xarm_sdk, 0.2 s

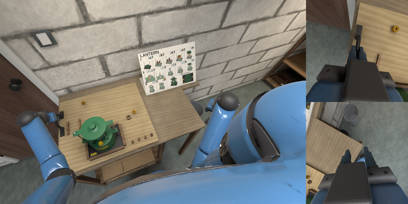R 323 -458 178, 26 -26 -93, -79 -62 -5, 42. L 647 385 86, 47 0 -88, 1 -100 0, 11. Base. Camera 97 -26 815, 52 -20 -83, -36 -93 0
right.set_servo_cartesian([322.5, -458.2, 177.6, -177.1, -21.7, -52.9])
right.set_gripper_position(382)
left.set_servo_cartesian([647.0, 385.0, 86.2, 179.8, -28.0, 0.9])
left.set_gripper_position(103)
base.move(0.0, 0.0, 0.0)

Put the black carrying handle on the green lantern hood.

left.set_servo_cartesian([647.2, 385.0, 87.9, 179.8, -28.0, 0.9])
left.set_gripper_position(70)
